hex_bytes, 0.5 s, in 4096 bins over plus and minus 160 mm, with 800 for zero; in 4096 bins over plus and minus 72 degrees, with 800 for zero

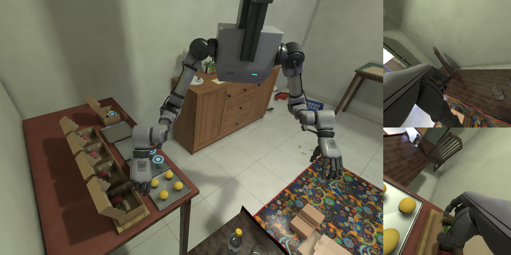R -173 675 489, -28 96 -7, 36 4 -93, 24, tips 15 19 124, 23 74 126, 5 43 74, -11 40 66, -27 38 59. L 590 626 585, -1 98 -18, 6 18 98, 96, tips 15 12 123, 26 -105 124, 5 -106 125, -16 -106 122, -40 -102 103. Base. Camera 1583, 3 59 81, 100 -5 0

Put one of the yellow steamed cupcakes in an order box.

E3677678A91F9428C2A3A8037DA800804827800800800800800800800800800800800800800800800800000800800800800800800800800800800800800800800800800800800
